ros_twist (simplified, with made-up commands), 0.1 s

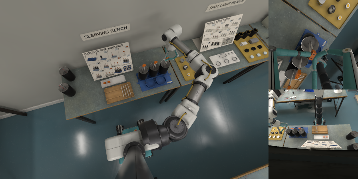R 584 -462 212, -16 -1 -99, -98 -6 16, 8, tips 0 -12 163, 4 8 164, -5 8 165. Base. Camera 36 -24 1159, 35 -8 -93, -24 -97 0

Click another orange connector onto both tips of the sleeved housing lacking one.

twist: {linear: {x: 0.002, y: -0.001, z: -0.014}, angular: {x: 0.00, y: 0.00, z: 0.00}}
gripper: {position: 0.000}
thumb: {thumb_x: 0.000, thumb_y: 0.000, thumb_z: 0.000}
index: {index_x: 0.000, index_y: 0.000, index_z: 0.000}
middle: {middle_x: 0.000, middle_y: 0.000, middle_z: 0.000}
cmd_vel: {linear: {x: 0.000, y: 0.000}, angular: {z: 0.00}}
